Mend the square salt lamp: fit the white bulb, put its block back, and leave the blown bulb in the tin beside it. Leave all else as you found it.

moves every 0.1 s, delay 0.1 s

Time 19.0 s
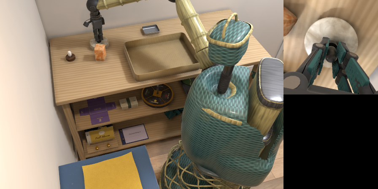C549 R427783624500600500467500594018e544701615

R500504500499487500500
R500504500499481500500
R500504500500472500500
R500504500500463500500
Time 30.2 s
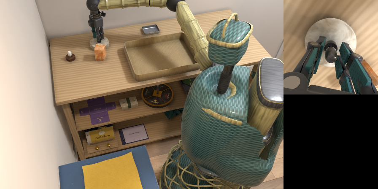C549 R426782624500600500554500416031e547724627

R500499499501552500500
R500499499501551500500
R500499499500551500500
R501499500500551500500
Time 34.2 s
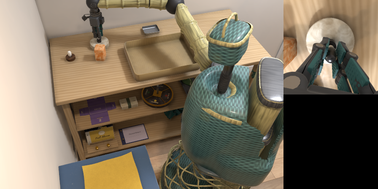C549 R427779624500600500526500597018e547729629

R500489499
hold
hold
hold
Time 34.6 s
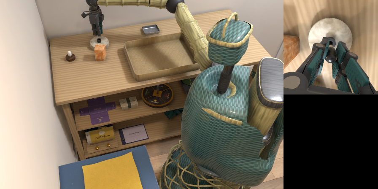C549 R427774624500600500526500597018e547727628

R504499501
R510499503500501501500
R521499507501502503500e525508512
R530499510501503504500
R539499515501503504500
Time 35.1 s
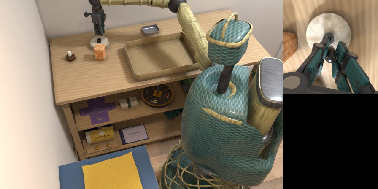C549 R431774626498600501527500596018e553729631

R545499517501504504500
R548499517501504505500
R548499517501504505500
R548499518502504505500
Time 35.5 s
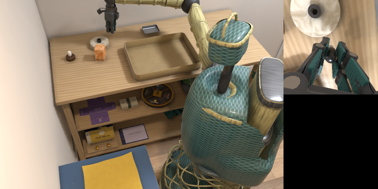C549 R450774633490599503533500595018e575735639

R548499518502504504500
R548499518502504504500
R547500518502504505500
R547499518502504505500
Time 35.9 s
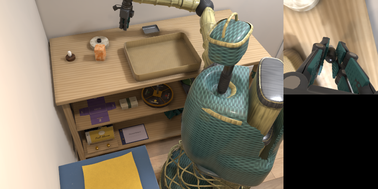C549 R471774641483598507538500592018e598745642

R548499518502504504500
R548499518503504504500
R548500517503505504500
R548503517503505504500
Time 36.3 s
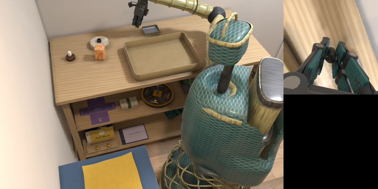C549 R491774650475596512544500590018e619760642

R545507517503504504500
R539510514502503504500
R531511511502503503500
R521508507502502502500e520516491
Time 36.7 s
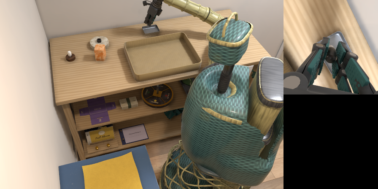C549 R511777657469594516549501587018e636776637

R512505503
R505502499501501500500
hold
hold
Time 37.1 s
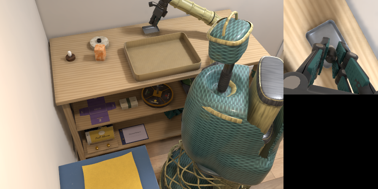C549 R517781660468593519551501586018e642781634

R499498497
hold
hold
R499500499
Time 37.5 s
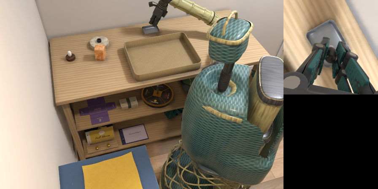C549 R517780660468593519551500586018e642781634

R499501500
hold
hold
hold
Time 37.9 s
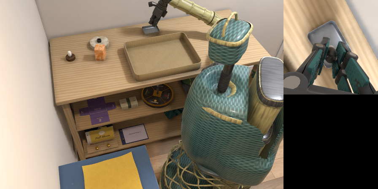C549 R517780659468593519551500586018e642781634

R499505502501500503500
R497509502503500506500
R494514504506500510500
R491518505508500513500
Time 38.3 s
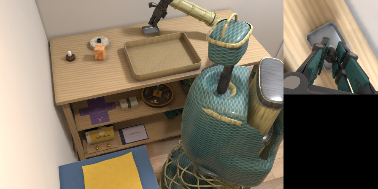C549 R516782660464591521551500586018e644783633

R500499501500500500500
hold
hold
hold
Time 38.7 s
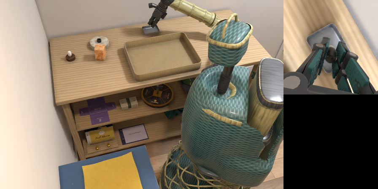C549 R516782660463590522551500586018e644783633

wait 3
R500501500e502498499
Re502495499
Re504493498
Re504493498
